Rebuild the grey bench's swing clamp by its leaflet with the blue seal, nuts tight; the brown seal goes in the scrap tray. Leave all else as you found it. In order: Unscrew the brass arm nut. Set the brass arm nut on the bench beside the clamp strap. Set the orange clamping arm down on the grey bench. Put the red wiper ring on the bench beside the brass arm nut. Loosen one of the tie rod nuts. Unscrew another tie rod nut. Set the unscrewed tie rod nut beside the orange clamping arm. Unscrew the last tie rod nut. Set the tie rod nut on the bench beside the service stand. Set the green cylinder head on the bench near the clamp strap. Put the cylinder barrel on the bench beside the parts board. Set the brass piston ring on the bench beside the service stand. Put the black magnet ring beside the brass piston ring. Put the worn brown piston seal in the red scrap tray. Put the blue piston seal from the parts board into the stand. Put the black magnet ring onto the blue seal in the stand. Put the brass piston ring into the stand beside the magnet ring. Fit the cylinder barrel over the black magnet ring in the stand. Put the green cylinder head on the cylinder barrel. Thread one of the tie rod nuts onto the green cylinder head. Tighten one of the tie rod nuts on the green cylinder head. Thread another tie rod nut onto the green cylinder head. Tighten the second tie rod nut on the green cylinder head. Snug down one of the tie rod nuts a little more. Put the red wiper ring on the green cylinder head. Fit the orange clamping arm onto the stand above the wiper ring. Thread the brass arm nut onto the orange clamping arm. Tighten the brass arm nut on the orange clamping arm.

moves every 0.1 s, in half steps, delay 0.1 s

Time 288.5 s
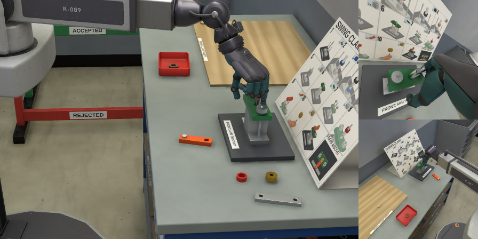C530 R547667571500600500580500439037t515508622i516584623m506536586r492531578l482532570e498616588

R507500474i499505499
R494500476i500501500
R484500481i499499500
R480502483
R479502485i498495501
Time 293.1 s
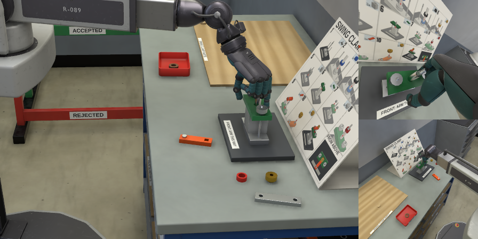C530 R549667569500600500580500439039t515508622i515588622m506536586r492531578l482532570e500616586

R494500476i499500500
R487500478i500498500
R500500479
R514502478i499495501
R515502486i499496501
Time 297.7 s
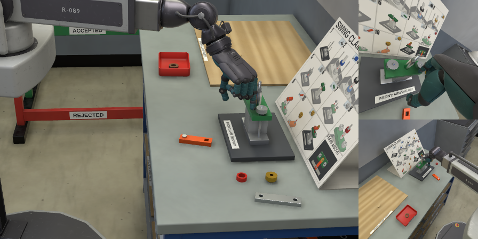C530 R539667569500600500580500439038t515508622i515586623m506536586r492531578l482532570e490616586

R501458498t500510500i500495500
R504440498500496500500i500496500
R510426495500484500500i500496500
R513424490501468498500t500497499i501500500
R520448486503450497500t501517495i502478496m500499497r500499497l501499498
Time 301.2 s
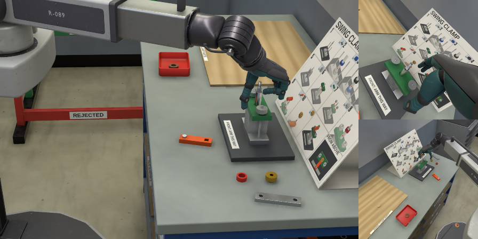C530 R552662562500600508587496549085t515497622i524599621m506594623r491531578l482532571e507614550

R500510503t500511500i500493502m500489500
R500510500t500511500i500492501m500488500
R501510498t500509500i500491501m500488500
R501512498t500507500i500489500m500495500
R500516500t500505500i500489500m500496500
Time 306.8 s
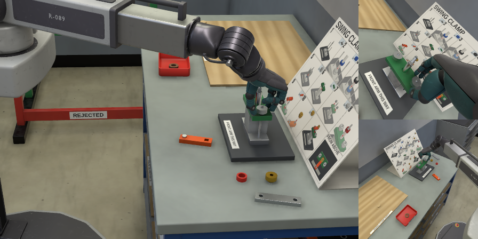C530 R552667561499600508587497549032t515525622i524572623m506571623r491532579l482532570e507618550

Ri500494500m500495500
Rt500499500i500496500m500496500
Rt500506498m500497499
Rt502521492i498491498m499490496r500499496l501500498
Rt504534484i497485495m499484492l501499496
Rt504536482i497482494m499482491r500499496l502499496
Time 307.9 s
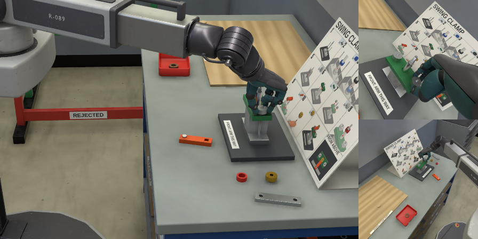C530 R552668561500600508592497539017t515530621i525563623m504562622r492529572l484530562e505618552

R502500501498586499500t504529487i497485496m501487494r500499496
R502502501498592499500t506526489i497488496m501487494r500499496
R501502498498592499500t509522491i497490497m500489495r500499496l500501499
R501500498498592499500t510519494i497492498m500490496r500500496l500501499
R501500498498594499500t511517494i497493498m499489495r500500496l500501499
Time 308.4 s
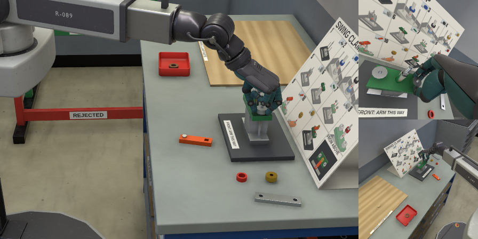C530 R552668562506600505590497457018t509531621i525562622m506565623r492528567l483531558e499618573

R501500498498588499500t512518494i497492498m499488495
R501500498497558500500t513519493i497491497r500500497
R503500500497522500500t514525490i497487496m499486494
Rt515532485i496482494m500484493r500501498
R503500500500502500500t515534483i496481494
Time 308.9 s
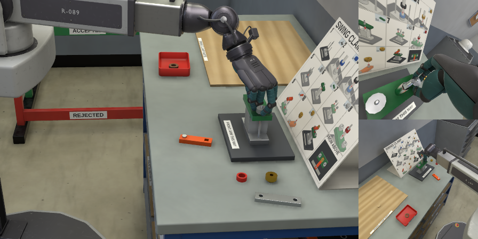C530 R552668561508600501564496423017t509531621i524563622m505562622r492528565l483531557e503618583

Rt513528487i497485495m500487494
Rt505511497i499494499m499495498r500500499
Rt500499500i501500500m499500500r500499500l501500500
Ri500501500m499501500l501500500
R503500503t501499500l499500500
R503492503t502499500i500501500m500501500l499500500
R502480501t502498500i500502500m500502500
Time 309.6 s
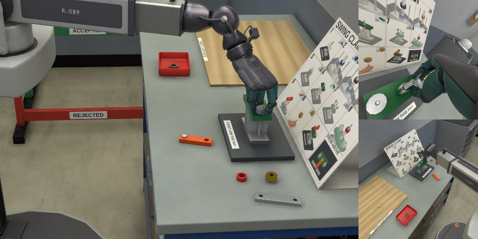C530 R552667561508600501563496423021t508529621i524565623m505564622r492528565l483531556e503618583

R502464501502498501500t503493500i500507500m500507500r500500503l501500504
R499452502500496503500t505491500i500509500m500510499l500500504
R491446508496480505500t504493501m501509500r499502507l500500507
R479442519492462506500t503497501r499501506l500501509
R471444525489448509500t502500501r500501505l500501506
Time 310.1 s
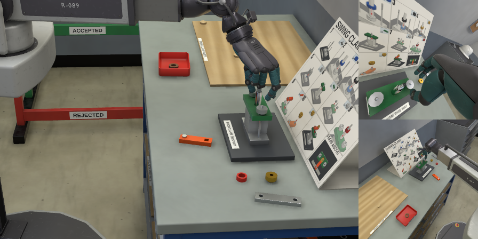C530 R550655563505600500572496431039t513520622i524574623m506574622r492529570l482531562e502609583

R465448528487440510500r500501503
R470452532485436508500r500501503l500501502
R477452533484434507500l500501502
R490452533483434504500r500501503l500501502
R500452534483434501500l500500502
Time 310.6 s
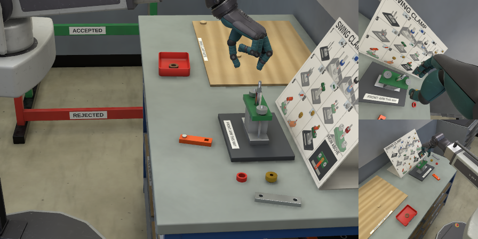C530 R542640571502599486598495483040t514520622i524575623m506575622r492530576l482532567e490597584

R513452534484434500500l500500503
R523454535484434497500l500500503
R528468535485438495500
R529488530488442495500
R525522524491454495500
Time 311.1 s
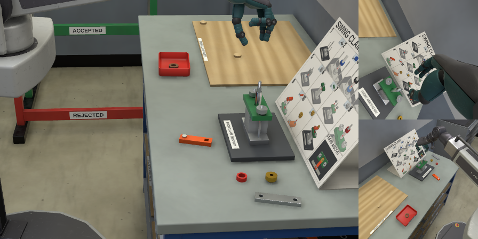C530 R548629582519595475587496549040t515520622i524575623m506575622r492531578l482532570e492587582

R517556514494470495500
R509582505497484497500
R504596501
R501594498
R500584500
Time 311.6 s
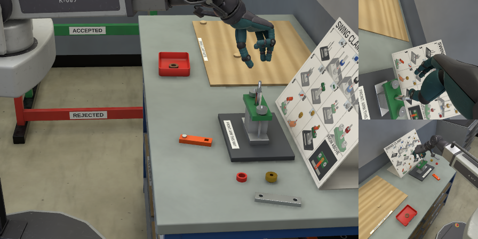C530 R550648584524594475579496561040t515520622i524575623m506575622r492531578l482532570e494601581

R500560500
R501538498
R501518498
hold
hold
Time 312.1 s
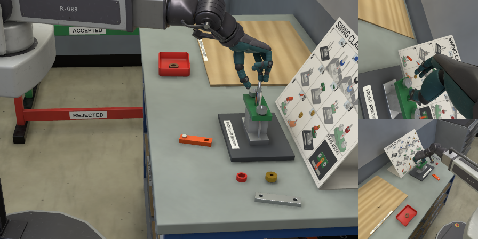C530 R550660584525594475579496561040t515520622i524575623m506575622r492531578l482532570e494613581

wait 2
R500510500t501502499i499500500
R499520502t500501499i499499500m500499500
R500526503
R502530501t500499500
R500526500
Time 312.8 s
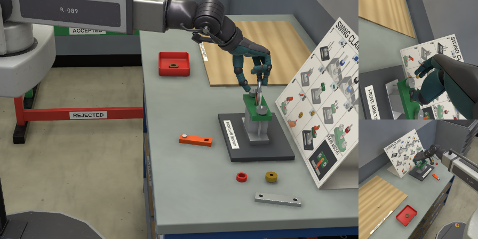C530 R550664585525594475579496561038t515522621i523574623m506575622r492531578l482532570e493616582

R501518498
hold
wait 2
Rt500503500i500498500m500497500
Rt500506500i500494500m500494500
Rt500509500i500491500m500491500
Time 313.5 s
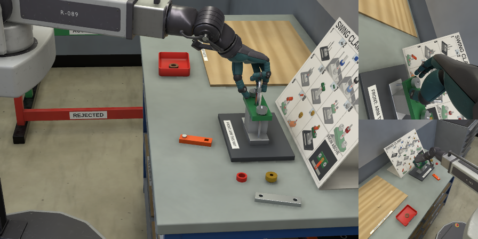C530 R550668585524594475579496561036t515522622i523573623m506573622r492531578l482532570e493620582

Rt500505500m500495500
Rt501508498i500497499m500497499r500500498l501500499
Rt503520493i499493498m499493497r500499496l501499497
Rt503524491i499491498m499490496l502499496
Rt503526489i499490497m499489495r500499496l502499496
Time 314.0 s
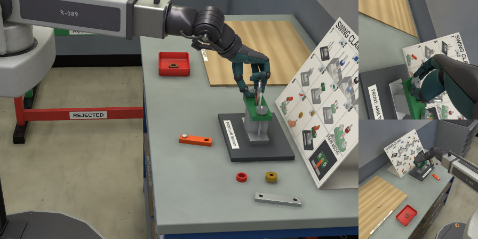C530 R550668585524594475579496561022t515528621i523565622m506566622r492531577l482532569e493620582

Rt504528488i498489497m500488495r500499496l502499496
R504500498t504531485i498487496m500487494r500499496l501499496
R506502500502520501500r500499496l501499496
R507502501502558501500t504533484i498484495m499484493r500499496l501499496
R509502502500582500500r500499496
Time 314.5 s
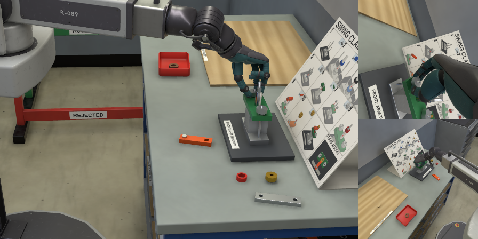C530 R550668584522594474583496556019t514530621i523563622m506565621r492529572l484530562e493620583

R510502501498590499500r500499496l500500498
R511502499498592499500t508533484m500483493r500499496
R510502495496592499500
R509500489496592499500t510534483i498490497r500500497l500501499
R508500488497592500500
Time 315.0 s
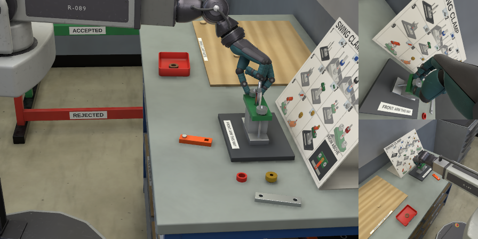C530 R550668586496594467597496477017t511531621i523559621m506566622r492528567l484530559e500619604

R505500488497572500500
R501500490497536500500t508532484i497489496m499481492r500500497l500501499
hold
hold
Rt505524490i498491497m499486494r500501499
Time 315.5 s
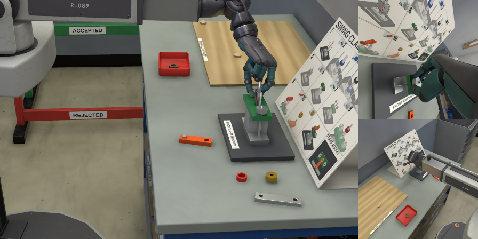C530 R551668585481594472575495433017t515531621i523561622m506566622r492528565l483531556e513620612

Rt501509497i500497499m500495498r500500501
Rt500499500i501500500m500501500
R498502493499494502500i500501500
R495502493500454500500m500501500
R491502492500410500500t500500499i499501500m500501500
R490502494500396500500t499499499i500503500m500503500
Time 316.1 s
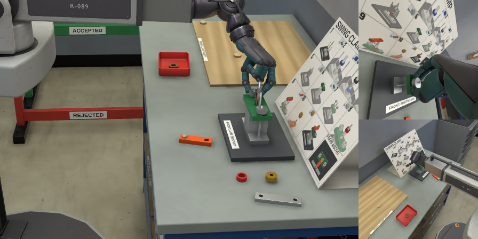C530 R551668585488594468589496454023t516528621i524563622m506567622r492528565l483531556e509620610

R492502493500400500500t498494499i500508500m500507500r500500503l500499504
R497500495500432497500t499492500i500511500l500500505
R500500494501472496500t500494501i500513501r499502507l499500509
Rt500498501i500505501m500500501r499501506l500500505
R501500498t500501501i500499500m500499500r499501505l500500506
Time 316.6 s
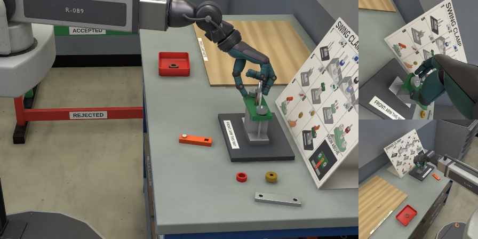C530 R550668584510594466599495514041t515520621i524577623m506574623r492529572l482531564e494620595

Rt500501501i500499500m500500501r499502506l500502507
Rt500504501i500497500m500497500
Rt500507500i500495500m500494500r500502503
Rt500510500i500491500m500490500
Rt500500499i500489500m500494500l500500501
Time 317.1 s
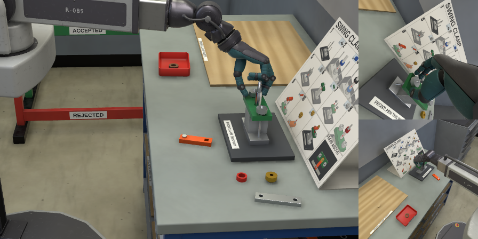C530 R550668584510594467599494514032t515524622i524572623m506570623r491531579l482532570e494620595

Rt500500499i500494500m500495500
Ri500496500m500499500
Rt501509498m500496498r500499498
Rt502521494i499492498m500491496r500499496l501499497
Rt504532488i498485495m499485493l502499496
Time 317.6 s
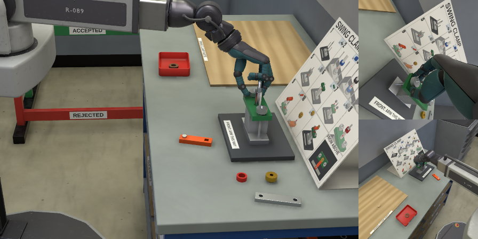C530 R550668584510594467599494514021t515528621i524565623m506563622r491531578l482532570e494620595

Rt505535484i497481494m499482492r500499496
R502500501t505533484r500499496l502500496
Rt505534484i497481494m500482492r500499496l501499496
R504502501500524503500r500499496l501499496
R506502502500554503500r500499496l501499496
R506502502500570500500t506532485i497483495m498483492r500499496l501500496
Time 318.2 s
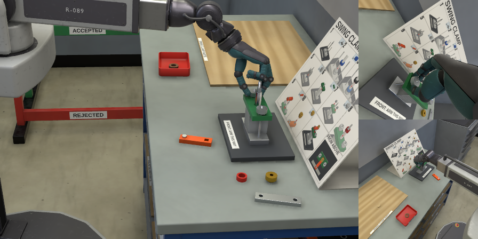C530 R550668584507594466600495506019t514530621i524564623m508563623r492530572l483530563e495620597

R506502500500576500500t508528488i497487496m497485493r500499496
R505502497499578502500t511523491i498492498m497488495r500499496l500500498
R505500497499578502500t514519494i498496499m497490496r500499496l500500498
R504500495497556500500t514516495i499497499m499492497r500500496
Rt513515495m499489496l500501499
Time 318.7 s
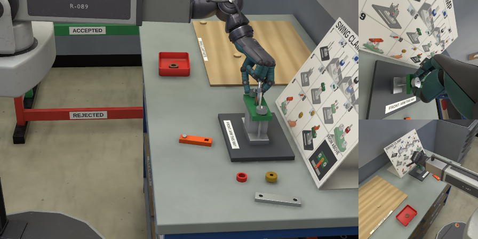C530 R551668585484594471580495441019t509529621i524561622m506564623r492528567l483530558e510619611

R500500497499506502500t511516495r500500497
Rt510524491i498491498m499485494r500501498
Rt510534484i497484495m499479490r500501498l501500501
Rt510535483i497483495
R501502496t510536482i496482494m500478489
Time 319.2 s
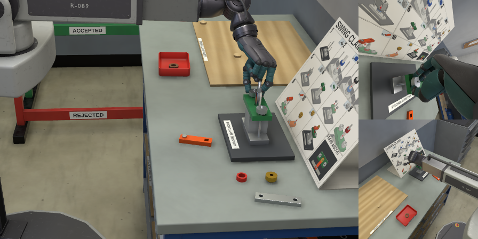C530 R551668584481594471574495433019t514530621i524562623m505564623r492529565l483531556e513620612

Rt510535482
R501502493t510534483i496484495m502481491
Rt509531486i498485496m505485493
R501504493t508528488i498487496m504487494
Rt505523491i498489497m500488494
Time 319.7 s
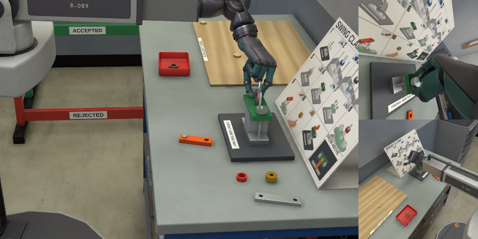C530 R550667584481594472574495433018t516529622i525563623m506562623r492529565l483531557e513620612

Rt504518494i497492498m499491496r500500498
Rt503512497i498495499m500494498l501500500
Rt501504499i499498500m500498499r500500499l500500501
Rt501500500i501500500m501500500r500500501l500500501
R501504496m500501500r500500501l500500501
R500504497500492500500t501500500i500501500m500501500
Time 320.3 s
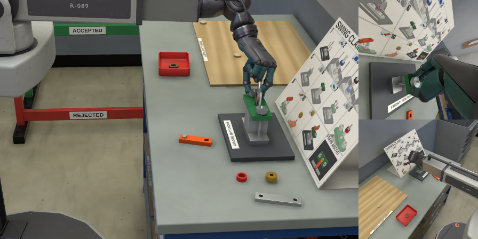C530 R551668584481594471574495433022t516526622i525564623m506563623r493529565l483531557e513620612

R498504499502452501500m500502500r500500499
R494504500502410501500t500498499i500504500m500503500
R493504499500396500500t499496499i500508499m500507500r499500503l500500502
R491504495500398500500t496492499i499511499m500509499l499500505
R497502495500430497500t496492500i499507499r499502509l499501510
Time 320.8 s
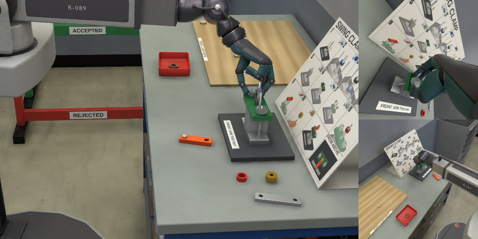C530 R550668584503594466600497501032t516524621i525571623m506570623r492529568l483531559e496619598

R501500496501472496500t498495501i499503500m501503500l499501507
Rt499500501i500499500r500502506l500501504
Rt500503500r500501503l500501502
Rt501503500i500499500r500501503l500501505
hold
hold
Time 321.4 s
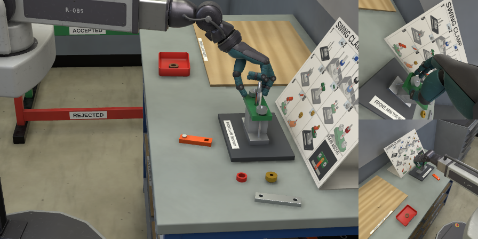C530 R550668584509594467599495513037t515521622i524573623m507573623r492531577l482532568e494620595

R502500501
R500500503
hold
hold
Ri500501500m500499499
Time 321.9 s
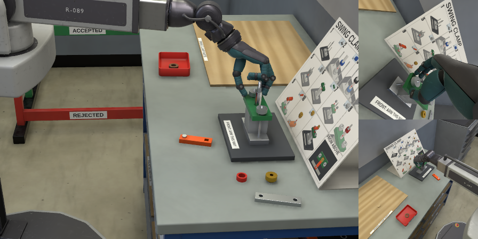C530 R550668584509594467599495513036t515522622i524573623m507573623r492532578l482532570e494620595

Rt500503500i500498500m500495499
Rt500506500i500494500m500492500
Rt500510500i500490500m500490500
Rt500506500i500491500m500496500
Rt500498500i500496500m499500500
Rt500504499i500499500m499497499
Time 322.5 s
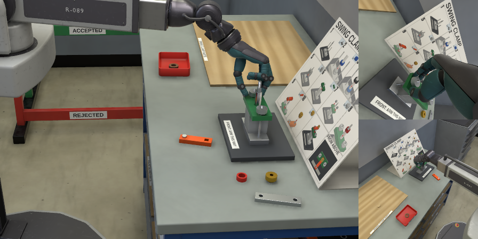C530 R550668584509594467599495513027t515524622i524565623m506567623r492532578l482532570e494619595

Rt501519494i498493498m499489496r500499497l501500499
Rt503532487i498486496m499483493r500499496l501499496
Rt505539482i497482494m499480491l502499496
Rr500499496l502499496
Rt504533484i497482494m500480491r500499496l502500496
Rr500499496l501499496
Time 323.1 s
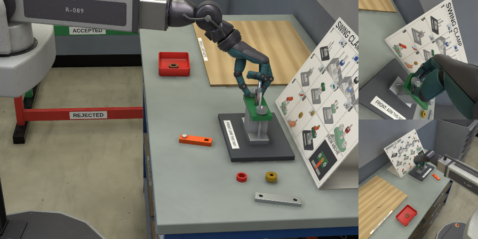C530 R550668584509594467599495513019t515530621i523564623m505564623r492531574l483531566e494620595

Rr500499496l501499496
R503502497r500499496l500499496
R504502498500522500500
R507502498500554500500r500499496l500500498
R507502498500570500500r500499496l500501498
R507502495500576500500t507531485i498485496m499482492r500500496
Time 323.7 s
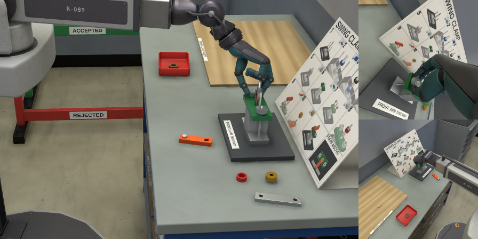C530 R550668585500594466599495487018t511530621i524562622m506564623r492529568l483530559e499620603

R507502492499578502500t510529487i498488496m499483492r500500496
R505500491497576503500t513526489i498492498m499485494
R501500490499554502500t515523491i498495499m500486495r500500497
R500500494499524502500t516521492i498495499m500488495l501500500
Rt515519493m500492497
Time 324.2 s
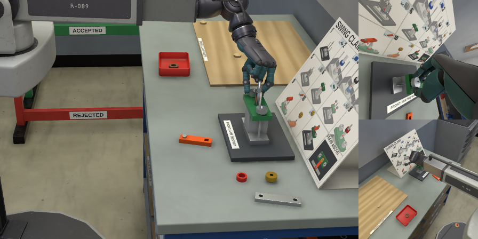C530 R550668584482594472575495434018t508530621i525563623m506562623r492529564l483531557e512620611

R503502500t515515494i497494498m500494497
Rt512512496i498495499m500495498
Rt505506499i499498500m500498499r500500499
Rt495501500i501500500m500499500r500500501l500500501
Rt495501500m500499500r500500501l500500501
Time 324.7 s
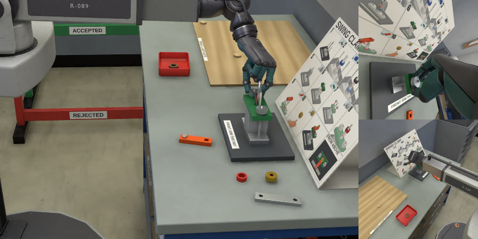C530 R551668584480594472574495433021t513528622i524564623m506564623r492529564l483531556e513620612

R501502498500498500500t496500500i500501500m500500499r499500500l500500501
R498502499500466500500t498500499i500501500m500500499r500500499l500500499
R494502500502420501500t499499499i500503500m500502499
R492502501502398501500t500496499i500507500m500505500r500500502l500500502
R493502499500396500500t503493500i500511500m500510500r499501505l501499506
